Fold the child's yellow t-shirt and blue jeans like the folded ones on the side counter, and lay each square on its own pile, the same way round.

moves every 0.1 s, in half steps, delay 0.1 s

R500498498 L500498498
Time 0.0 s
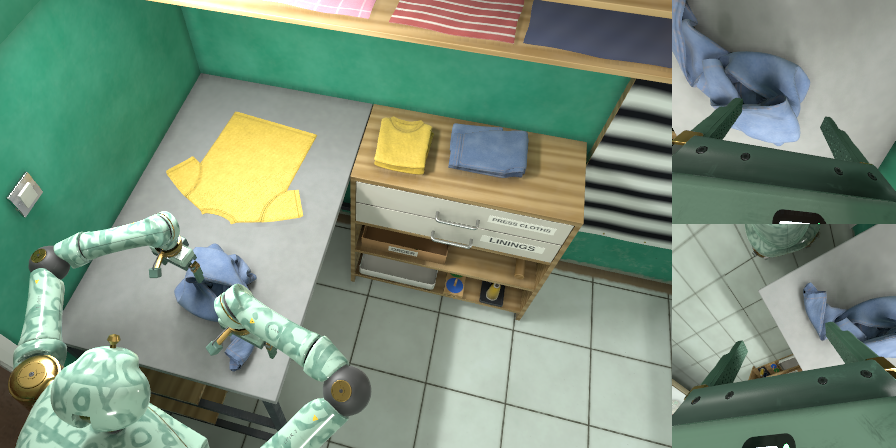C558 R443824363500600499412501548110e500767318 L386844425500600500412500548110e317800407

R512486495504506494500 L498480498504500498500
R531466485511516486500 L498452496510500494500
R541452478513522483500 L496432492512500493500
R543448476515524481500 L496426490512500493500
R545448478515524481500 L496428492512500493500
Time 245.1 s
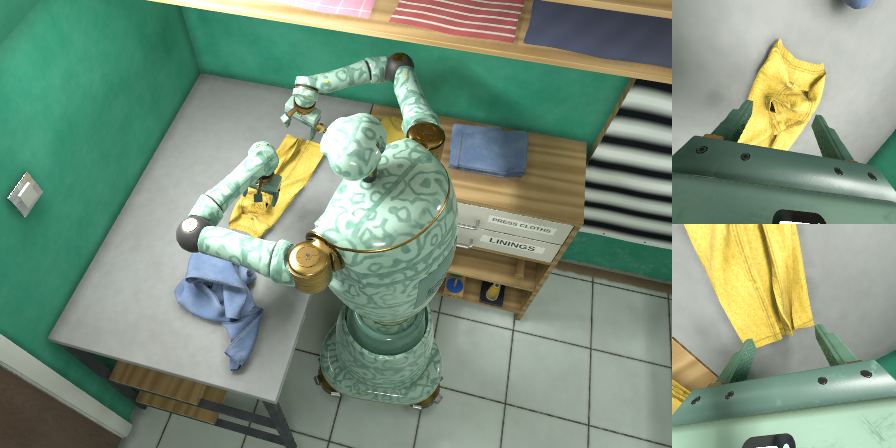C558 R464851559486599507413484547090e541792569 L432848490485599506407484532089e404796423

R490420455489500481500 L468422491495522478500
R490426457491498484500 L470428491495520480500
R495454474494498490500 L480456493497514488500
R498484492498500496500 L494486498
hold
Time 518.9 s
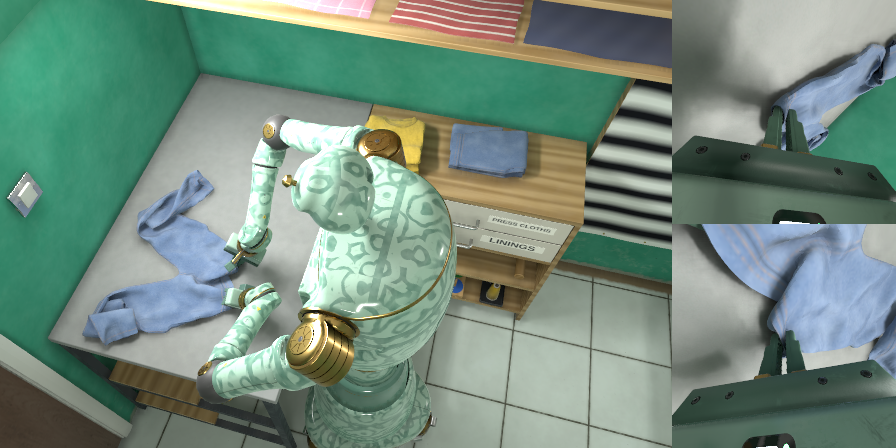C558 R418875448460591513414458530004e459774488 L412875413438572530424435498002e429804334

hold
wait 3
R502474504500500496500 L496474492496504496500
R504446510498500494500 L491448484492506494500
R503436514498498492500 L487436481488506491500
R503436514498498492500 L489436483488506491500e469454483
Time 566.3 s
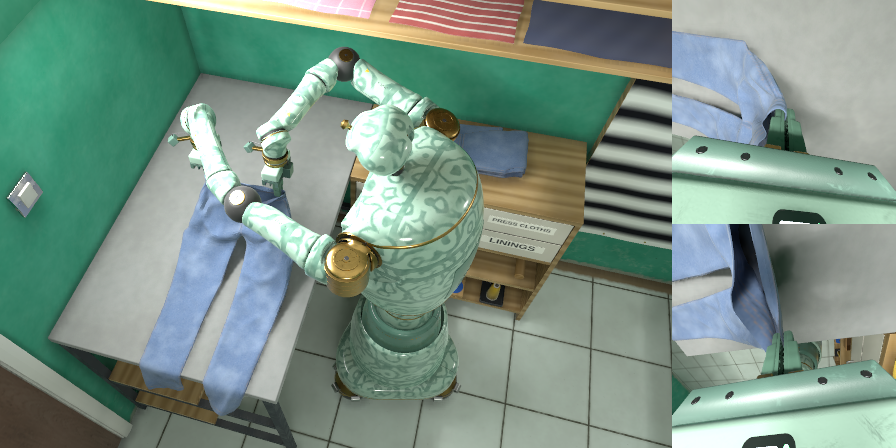C558 R453830479496599487527514595003e502764539 L401829493496599486527514595002e438783438

hold
hold
hold
hold
hold
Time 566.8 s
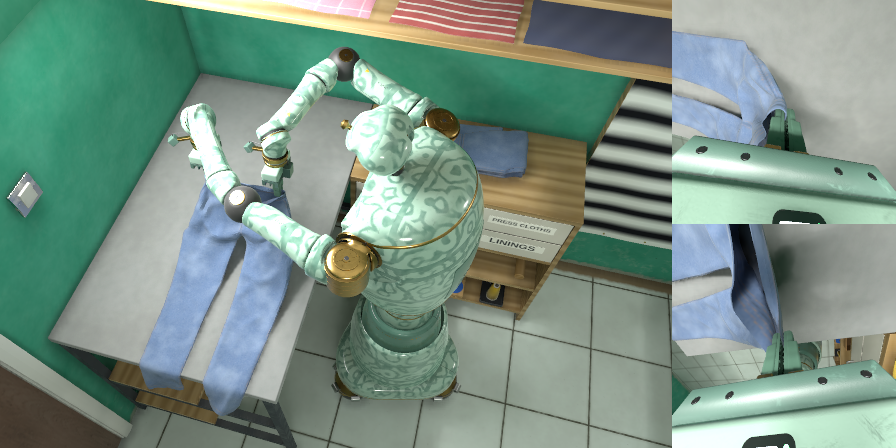C558 R453830479496599487527514595003e502764539 L401829493496599486527514595002e438783438

hold
hold
hold
hold
hold
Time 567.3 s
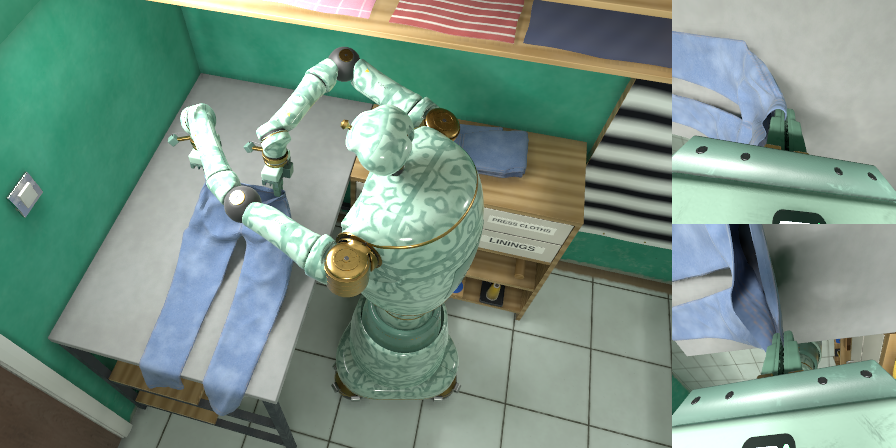C558 R453830479496599487527514595003e502764539 L401829493496599486527514595002e438783438

hold
hold
hold
hold
hold
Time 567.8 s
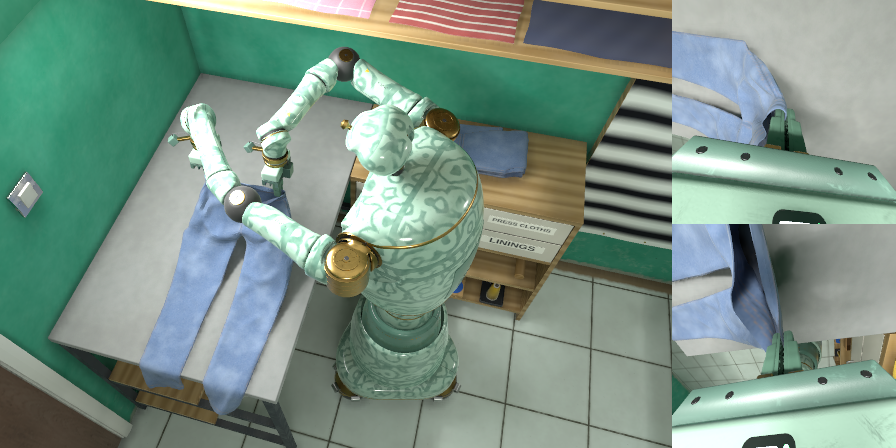C558 R453830479496599487527514595003e502764539 L401829493496599486527514595002e438783438

hold
hold
hold
R502498498 L502498496
R502498494 L502498492 B501500498
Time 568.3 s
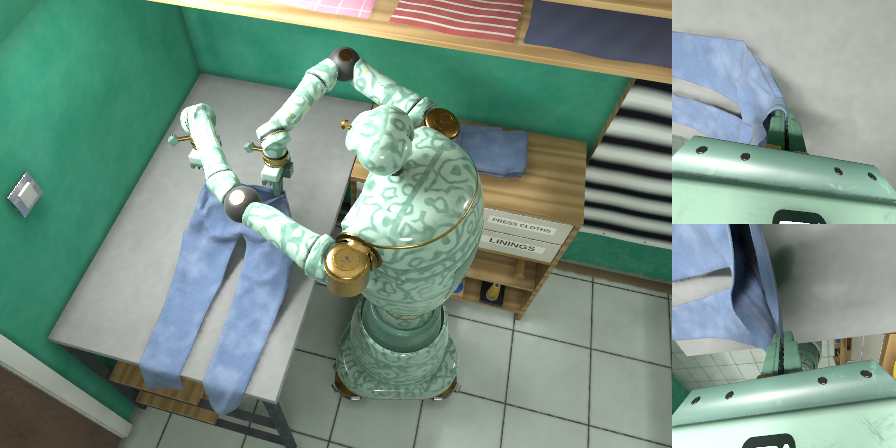C558 R453830479496599487527514595003e502764539 L401829493496599486527514595002e437784437

R502498492500498500500 L501498488500498500500 B502501495
R502498490500496500500 L501498486500496500500 B503501493
R505498486500496500500 L501500480500496500500 B504501491
R505498482500496500500 L501498474500496500500 B505501489
R505498480500496500500 L503498472500496500500 B505502488
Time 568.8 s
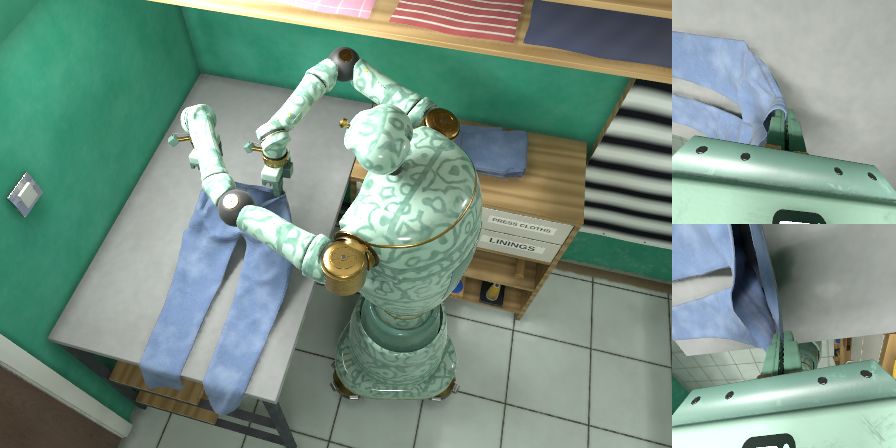C558 R453829479496599487527513595003e502763539 L401829493495599487527514595002e431785435

R507500478500494500500 L503498468500494500500 B506502486
R507498474500494500500 L504498462500494500500 B507502484
R507498472500492500500 L502498460498492500500 B508502483
R507498472500492500500 L502500458498492498500 B508503481
R507498470500492500500 L502498454500492498500 B509503480
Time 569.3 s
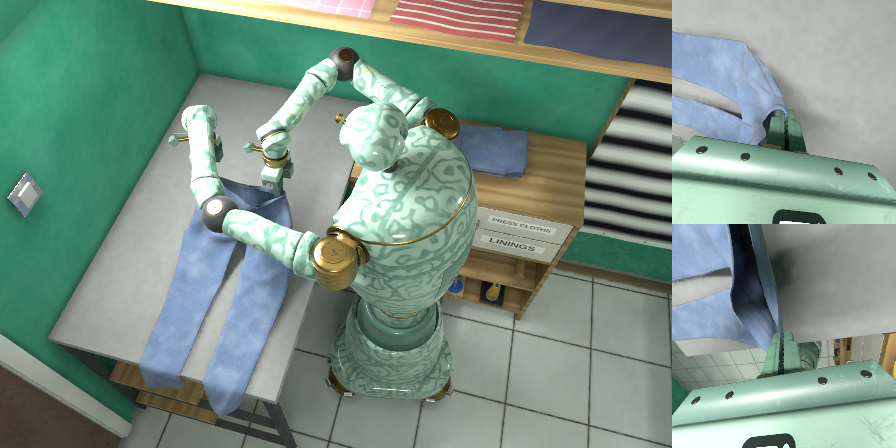C558 R453830478496599487526513596003e502763539 L401829493495599486526514595002e421785431

R510498466498492500500 L504498450500492500500 B509503479
R510500466498492500500 L504498450500492500500 B510503478
R510500466500492500500 L504498448498490500500 B510503477
R508498464500490500500 L502498446498490500500 B510503477
R508498462500490500500 L502498446500490500500 B510503477
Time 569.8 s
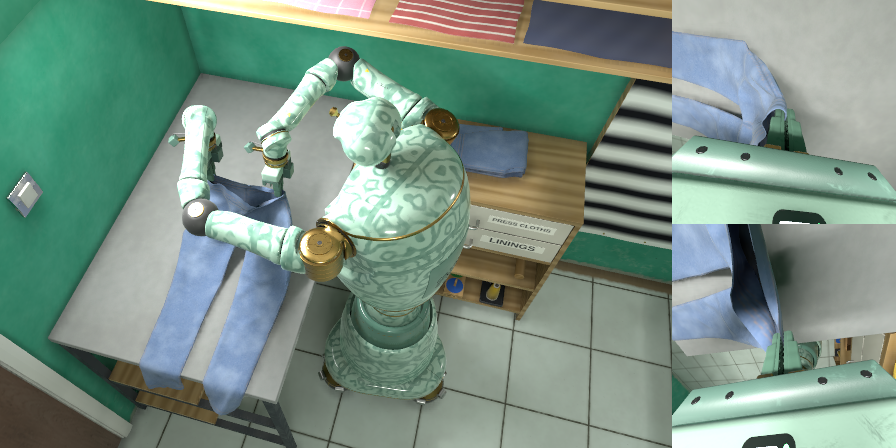C558 R453830479496599487527513595003e502763539 L401829493495599486526514595002e410784429

R510498462500490500500 L505496444500490498500 B511503476
R510498464500490500500 L502498446500490498500 B511503476
R510498464500492500500 L502498448498492500500 B511503476
R510498464500492500500 L504498446498492500500 B510503476
R510498464500490500500 L504498448500490500500 B510503477
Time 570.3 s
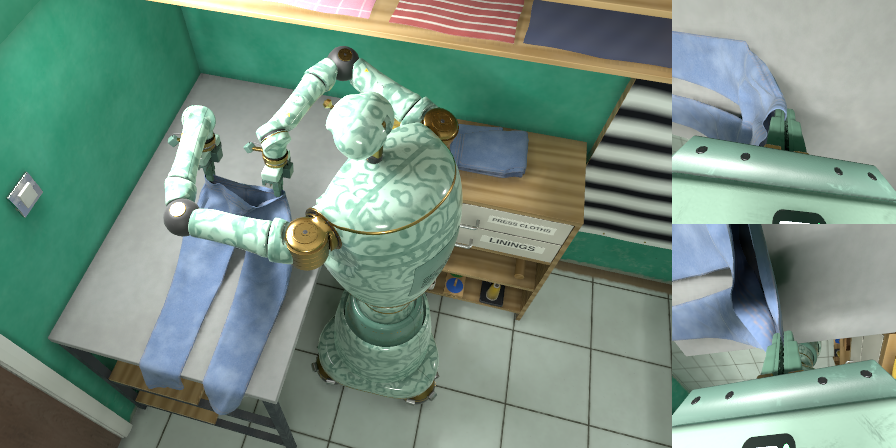C558 R453830479496599487527513595003e502763540 L401829494495599487527514595002e399783429

R510498466498490500500 L504498450500490500500 B510503478
R508498466498492500500 L502498452500492500500 B509503479
R507500470500492500500 L502498454498492500500 B508503480
R507498470500492500500 L502496454498492500500 B508502481
R507498472500494500500 L502496458500492500500 B508502482
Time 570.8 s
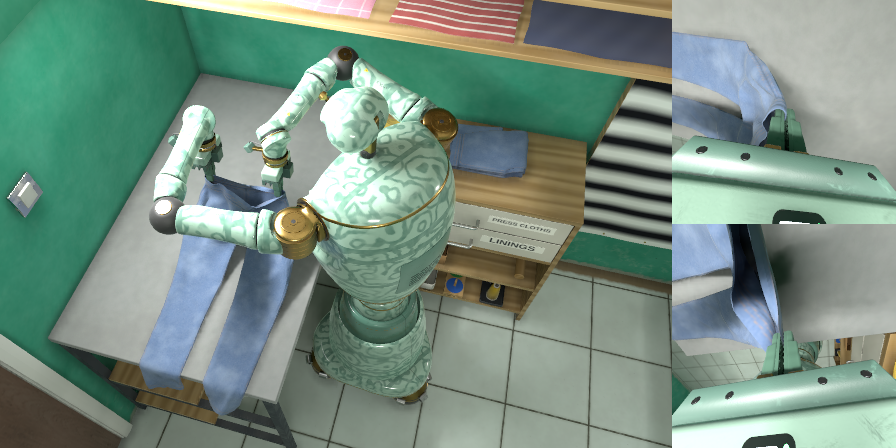C558 R453830478496599487526513596003e502763540 L401829493495599487527514595002e391782430

R507498476500494500500 L502498466500494500500 B508502484
R505498478500494500500 L501498468500494500500 B507502485
R505498480500496500500 L501498470 B506502487
R505498482500496500500 L503498474498496500500 B505502489
R505498484500496500500 L503498478498496500500 B504501490
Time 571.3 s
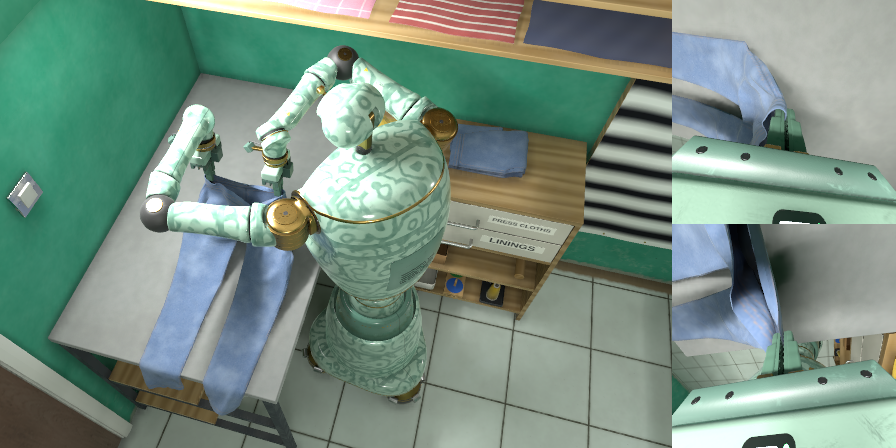C558 R453830479496599487527513595003e501763540 L401829494495599487527514595002e387781431

R505498488 L501498484500496500500 B503501492
R504498492500498500500 L502498490 B502501495
L500498492 B501501497
hold
hold
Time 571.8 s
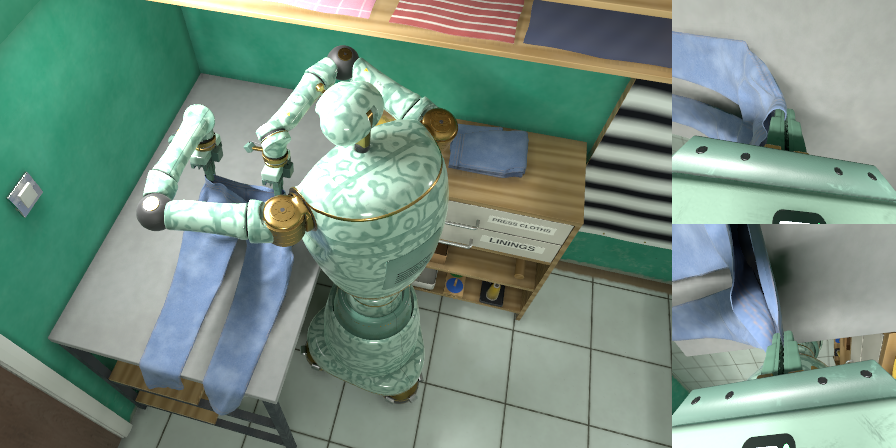C558 R453829479496599487527513595003e502763540 L401829493495599487527514595002e385781432

hold
R507516518496500502500 L507516518496500502500
R512534539490500504500 L514534539492500504500
R516540551488500503500 L516542549490500504500
R516540551490500502500 L516540549490500502500
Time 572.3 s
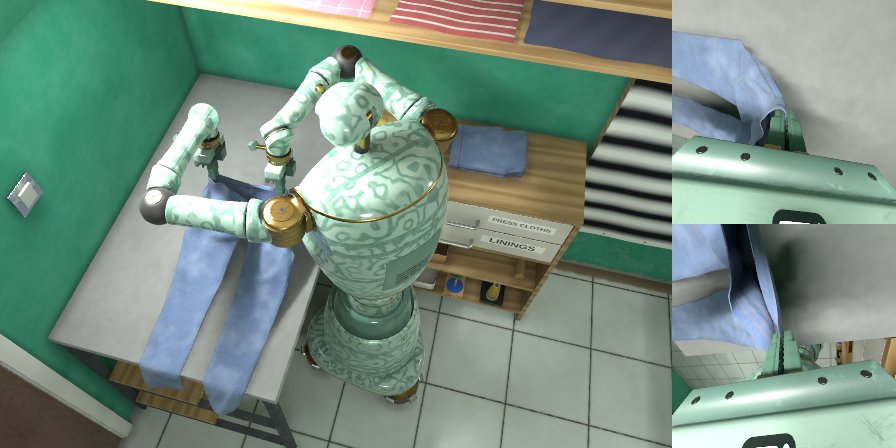C558 R455836486495598481527519594003e506768548 L403835500494598481527520594002e387783441

R514540545490500502500 L516540545490500502500
R514540543490500504500 L516540545492502504500
R514538543490502504500 L514538543492502504500
R512538541492502504500 L514538541494500504500
R510538539494500502500 L512538537494500502500
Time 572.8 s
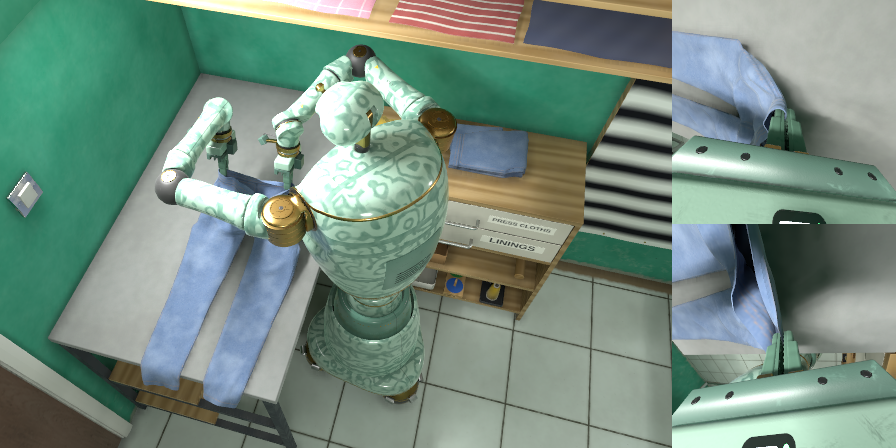C558 R459847497492596472527529592003e516778559 L407846512492596472526529592002e392789458

R510538539494500502500 L512538537494500502500
R510538539492500502500 L512538539494500504500
R512538541492500504500 L512538539494500504500
R512536539492500504500 L512536539494500502500
R512538539494500502500 L512538539494500502500
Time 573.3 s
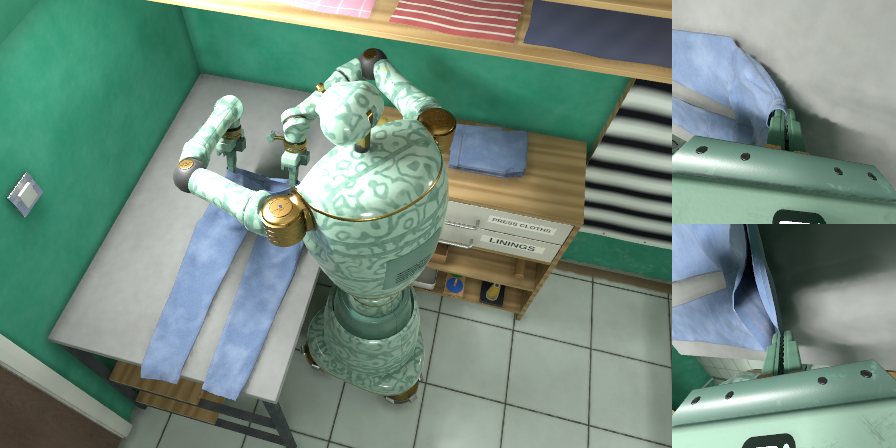C558 R462858508490593465526536590003e526787565 L410857523490593465526536590002e401795472

R510538539494500502500 L510538537494500504500
R510536537494500502500 L510536535494500504500
R510534535494500502500 L512534535496502502500
R510536535494500502500 L512536535496502502500
R510536535494500502500 L510536537496500504500
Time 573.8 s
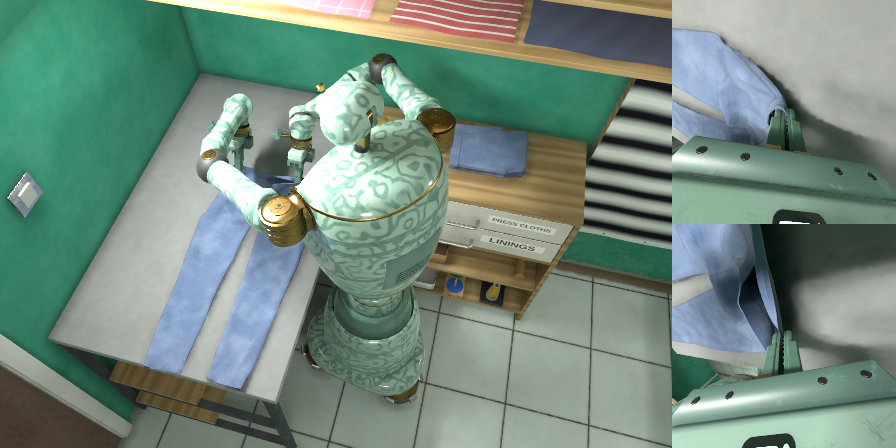C558 R465869518489591459525542587003e533795568 L413869533488590459525543587002e414802484

R511532533496502502500 L510534535496500502500
R507520520 L507520520
R502506506500500502500
hold
R500498500
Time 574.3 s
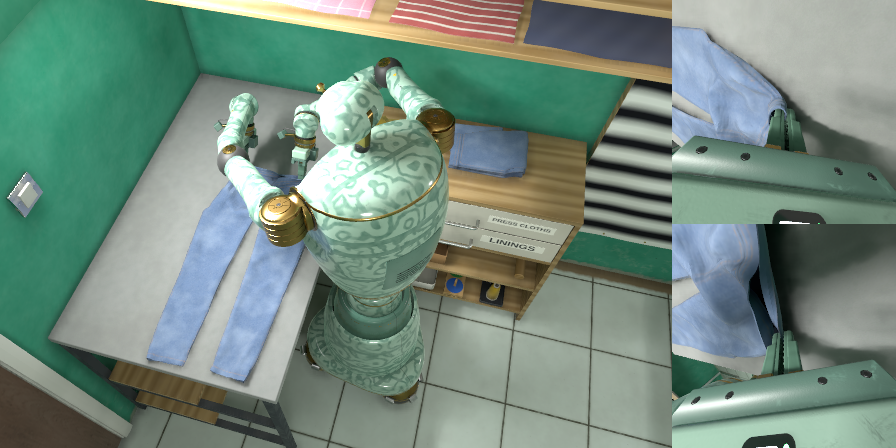C558 R466873522488590458525544587003e536798568 L414872537488590458525544586002e423806490

L502498500
hold
hold
R502504502502500498500 L502504502502500500500
R502510504 L504510506504500500500
R502512506504500498500 L504512506504500498500
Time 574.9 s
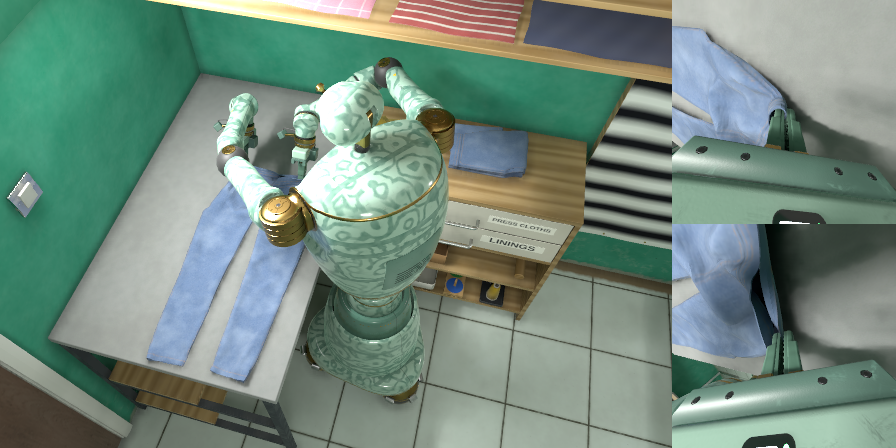C558 R466874523488590459525543587003e536799568 L414873537488590459525543587002e423806490

R502510506506500498510 L502512506504498498510
R502506506504500498506 L504506504504498498507
R502500502504500498507 L504500504506500498514
R500496500504500500500 L502496502
R500496502506500500500 L500494502506500498500
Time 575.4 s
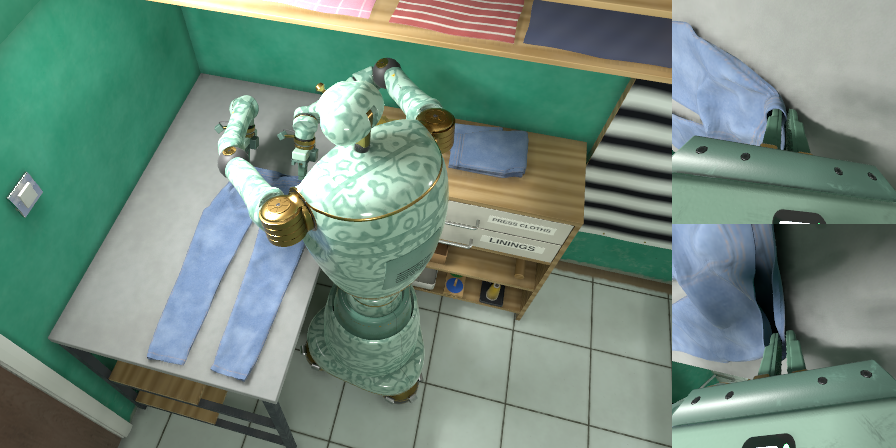C558 R466875524490592462526539588018e535798568 L415875539490592463525539589018e422807489

R501494512510500496500 L506492508510500498500
R503488518516500495500 L509490516514500497500
R503486520518500495500 L509488518518500495500
R505486520518500495500 L509484518518500495500
R503476514516500495500 L505474514516500495500
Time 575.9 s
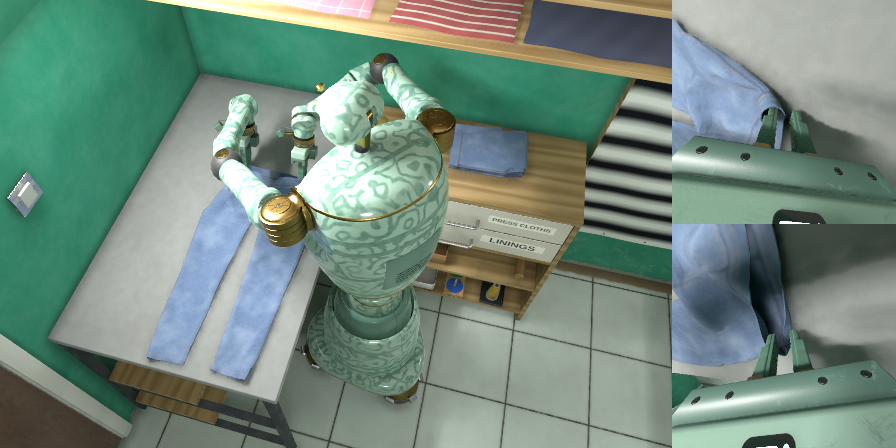C558 R467873528493596474527527593018e532791567 L416873542492596474526527593018e417806485

R504464508514500497500 L504464508514500495500
R504458506512500497500 L504458506514500495500
R504458502512500497500 L502456502512500497500
R502460492510500496500 L499454484508500496500
R501462484506500496503 L494448466506500498503
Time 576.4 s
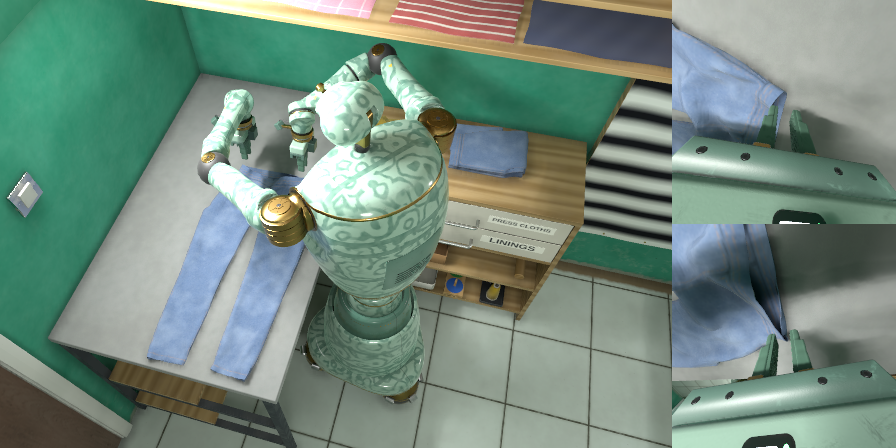C558 R467863530496599486527514595018e530781567 L417862544496599487527514595018e408801479

R499462478506500498500 L490446457506500498500
R501464476506500498500 L490446455504500498500
R501462478 L492444456502500498500
R501462478504500498504 L492446456502500498504
R501462478506500498500 L492446456504500498500
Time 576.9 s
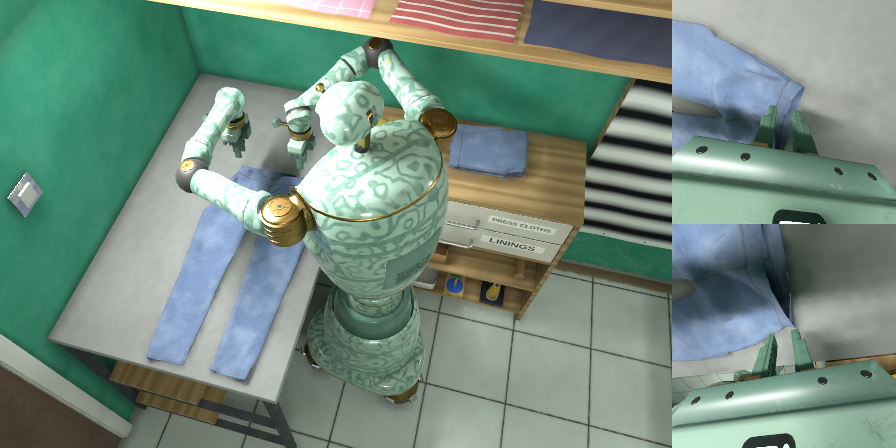C558 R467853525498600491528509596025e527773564 L415848533497600492527508596026e397793467

R501464476 L490446455504500498500
R501464476504500498500 L490446455504500498500
R501462480506500498503 L492446456502500498503
R499462478506498498500 L492446458502500498500
R501462478504500498500 L490444457504500498500
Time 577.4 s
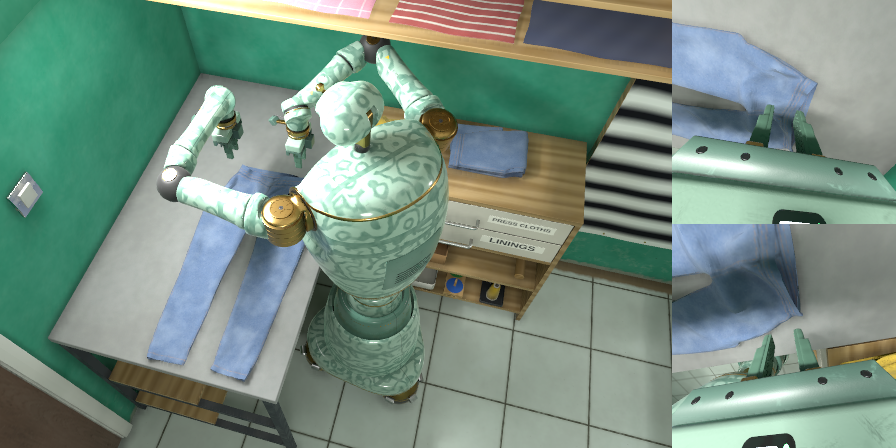C558 R467843519499600497528504596028e523766561 L412833521499600497527504596028e390784454

R501464478504500498500 L490444455504500498500
R501466478504500498500 L492448458502500498500
R501478486 L495468474
R502492496500500500503 L498490492500500500500
R502500502500500500500
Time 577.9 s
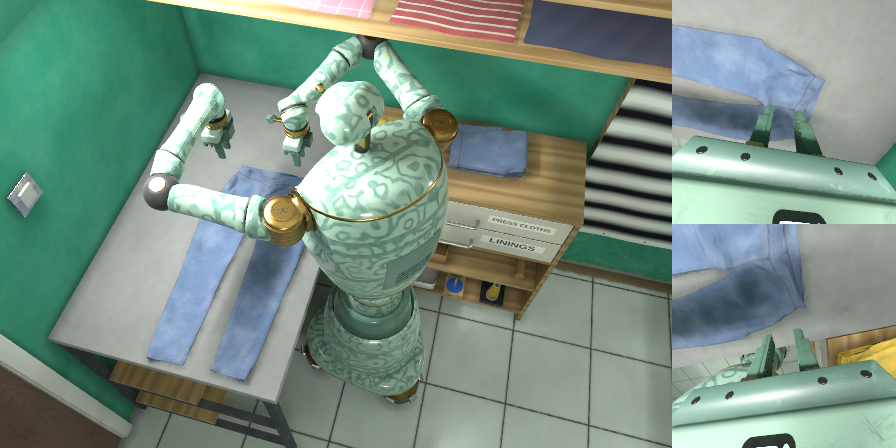C558 R467835514500600500528500596028e522761558 L411822512500600500527500596028e388779445

hold
hold
R500498498
hold
hold
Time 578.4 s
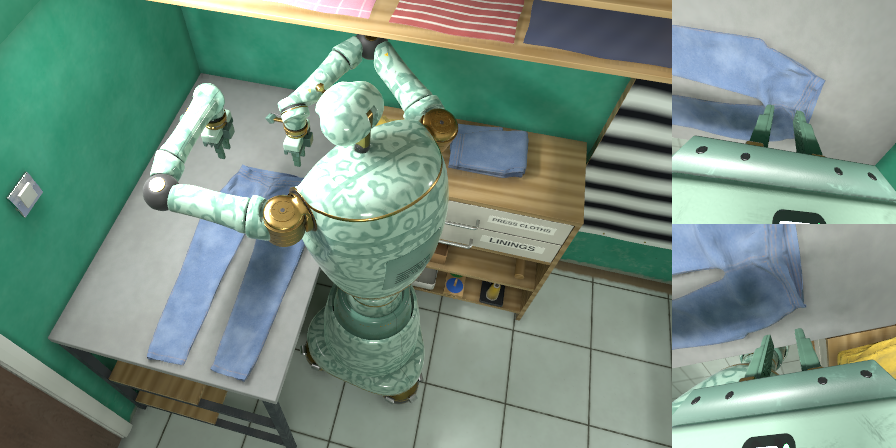C558 R467835514500600500528500596031e521761558 L410822512500600500527500596028e388779445

L505528514500500500504
L509556530500500500507
L510568537
L508568536502500500503
L508568534502500500500
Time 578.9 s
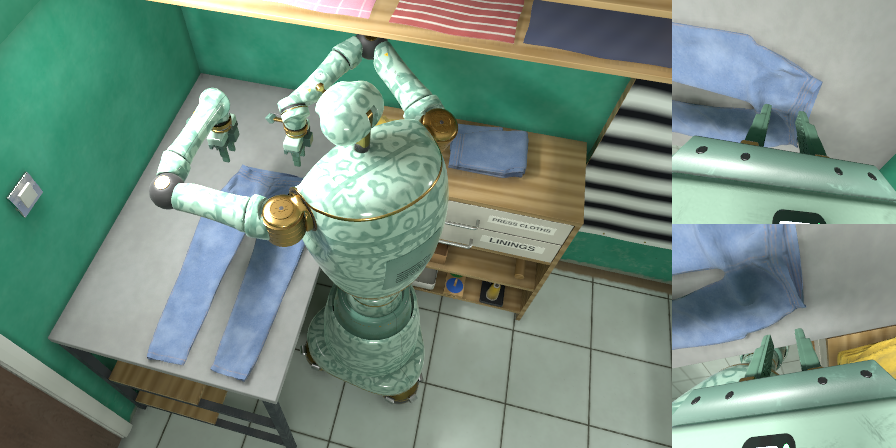C558 R467835515500600500528500596031e521761558 L412836520500600500527500596038e389787452

L508568534502500500503
L510568537
L510568537500500500503
L508566536
L508566534502500500500
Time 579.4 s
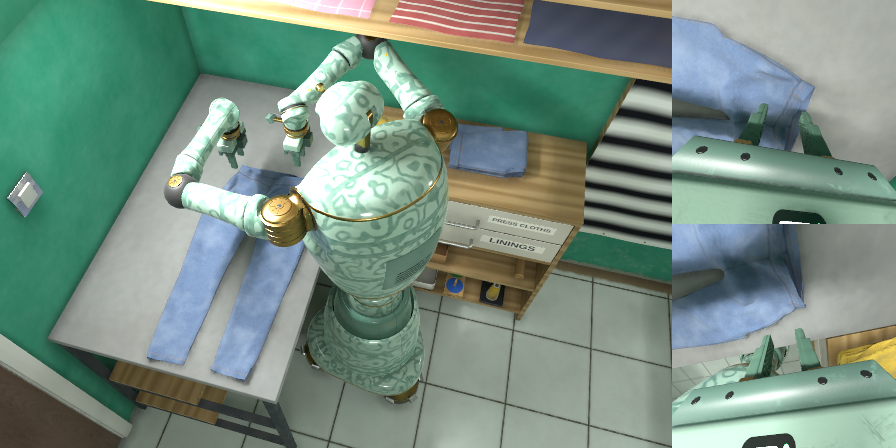C558 R467835514500600500528500596031e521761558 L414854530500600499527501596044e395799461

L505562522
L501560512
L500556508
L500552506
L498538506
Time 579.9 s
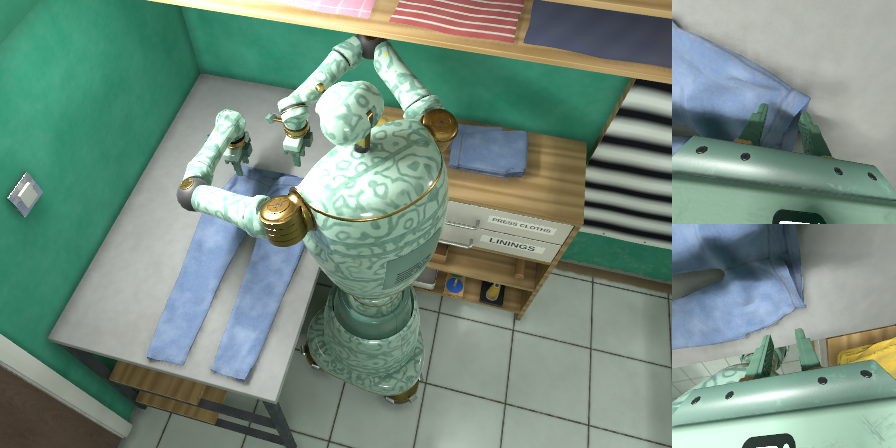C558 R467835514500600500528500596031e521761558 L415871534500600500527500596044e399809464

L498524504
L496518502
L496518502
L496516502
L498516502
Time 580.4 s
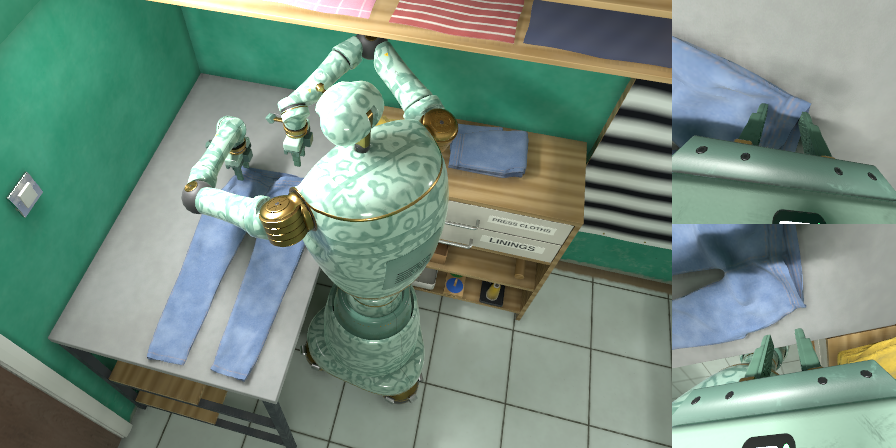C558 R467835514500600500528500596031e521761558 L413877534500600500527500596044e401812464

L500510500
L500500500
L500478498
L498458498
L498448496
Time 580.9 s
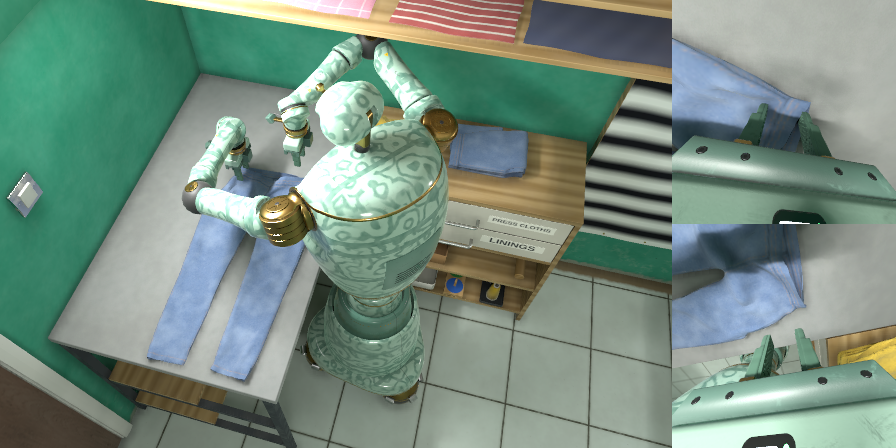C558 R467835515500600500528500596031e521761558 L413874534500600500528500596044e400811464

L500444494500498500497
L503438484500492500500
L501430474500486500500
L501426468498482500500
L502426466498482500500
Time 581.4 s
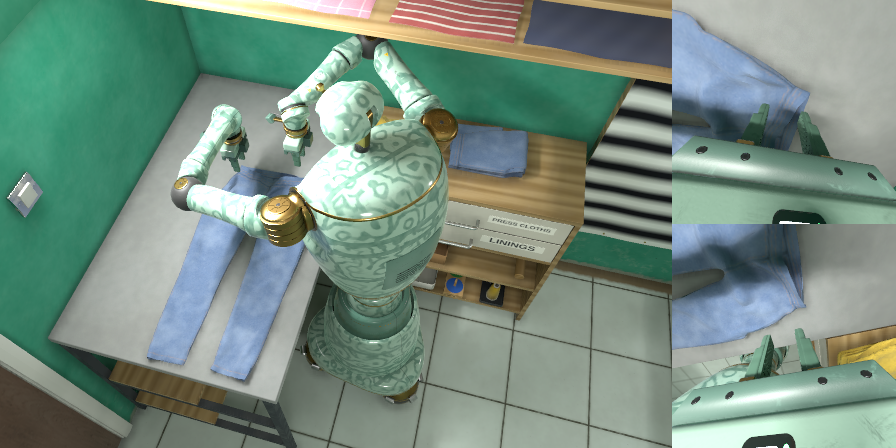C558 R467835514500600500528500596031e521761558 L413856530500600501518499598041e394800460

L504426466498482500500
L504426466498482500496
L504426466498480498500
L502426466500480498500
L501426468500482500500
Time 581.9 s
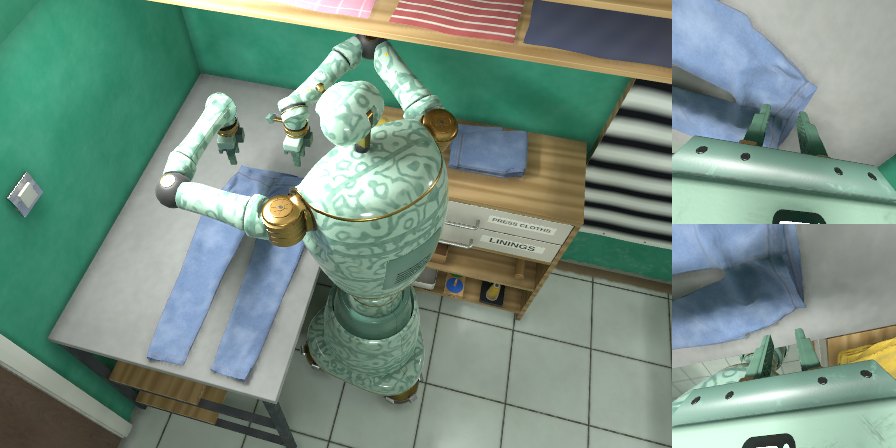C558 R467835514500600500528500596031e521761558 L414836521500600501501499600037e390787453

L503430470498484500500
L503456480498490500500
hold
hold
hold
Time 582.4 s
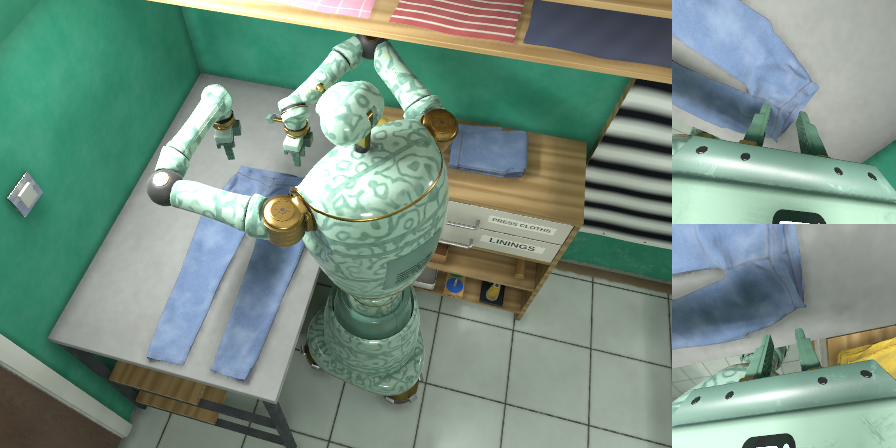C558 R467835514500600500528500596031e521761558 L414827517500600500493500600037e389780450

hold
B499501506
B497504518
B495507531
B493509542
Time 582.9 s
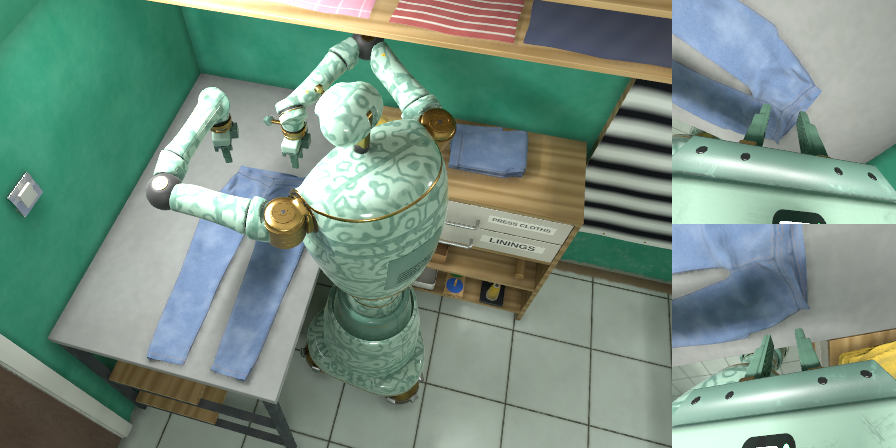C558 R463835510500600500523500597031e515761556 L410827510500600500488500599037e388780441

B491512552
B490514561
B488515568
B487515573
B486516576
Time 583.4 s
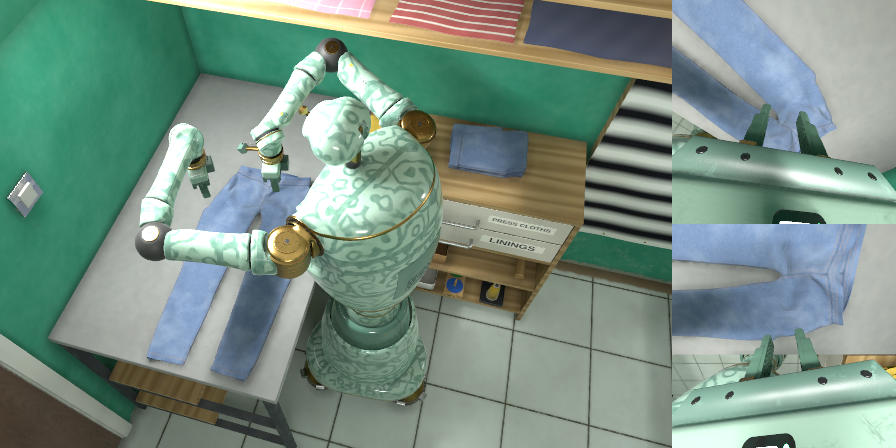C558 R447836485500600500499500600031e487761542 L396827472500600500465500594037e391780400

B487516576
B487516575
B488515571
B489514565
B490513558
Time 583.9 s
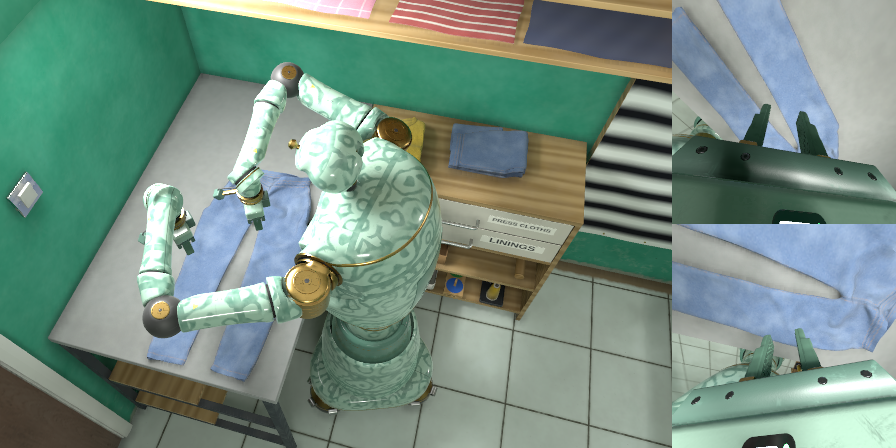C558 R438835452500600500472500596031e460761518 L392827426500600500441500581037e406780355

B492511547
B494508536
B496505524
B498502512
hold
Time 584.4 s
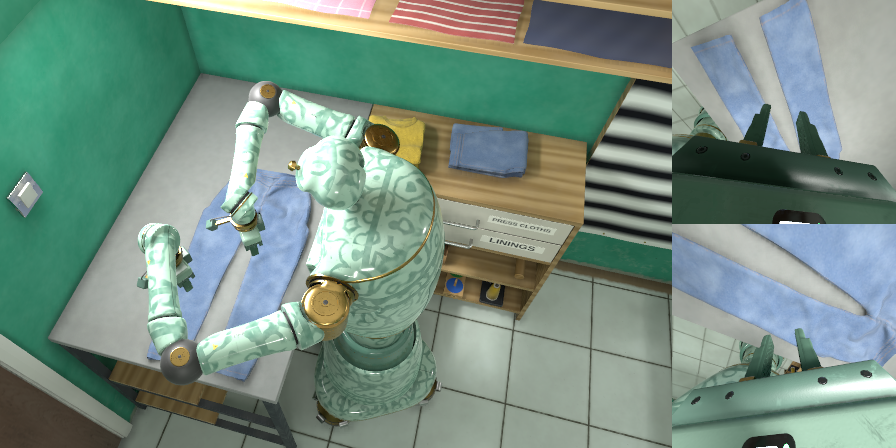C558 R436835437500600500461500592031e451761505 L394827405500600500432500573037e416780337

hold
hold
hold
R515504533500490500500 L511500488500494500500
R527510569500478500500 L521502479500486500500
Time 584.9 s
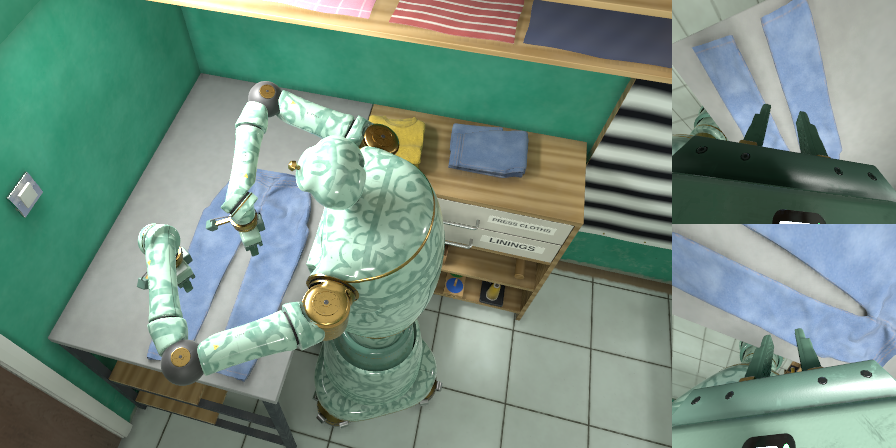C558 R437836439500600500458500591031e452761508 L394827404500600500431500572037e417780336

R534510586500474500500 L527500475500484500500
R534510584500474500500 L527500475500484500497
R532510580502474500500 L525502473500484500497
R532512582502474500500 L523502473500484500500
R532512582502474500500 L523502475500484498500
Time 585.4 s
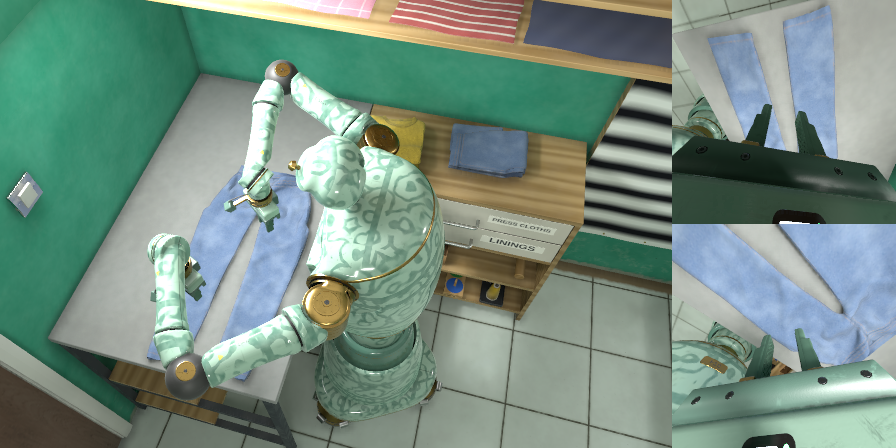C558 R446839462500600500437500578031e464761529 L401828397499600501420499561034e421779328

R532510582502474500500 L525502475498484498500
R532510582502474500500 L525502473498484500500
R532510582502474500500 L523500475500484500500
R532512582502474500500 L523500475500484500500
R530512581502474500500e582502550 L525502475500486500500
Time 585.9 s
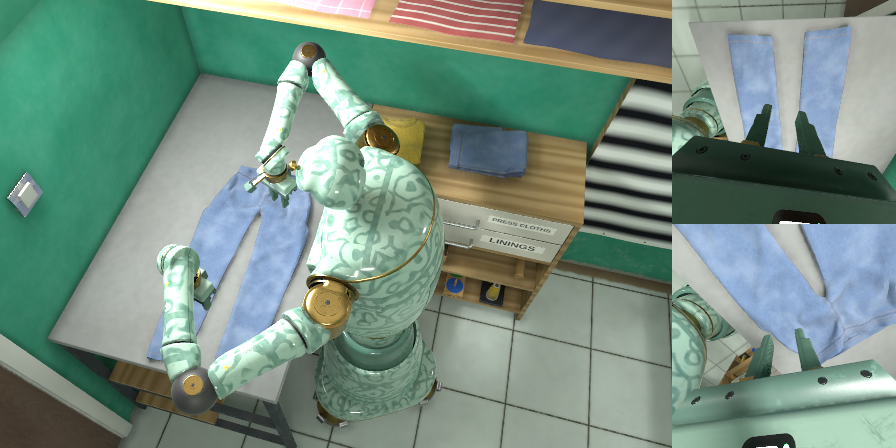C558 R455842484499600500420500560031e483762546 L408828391499600500412499548034e426778321

R530510583502474498500e588510548 L525502475500486498500
R532510582502474498503e596534550 L523502473500484498500
R532510582502474500500e602558547 L523502473498484500500
R532512584502476500500e605562535 L525502475498484500500
R532512586502476500500e609556525 L525500475500484500500
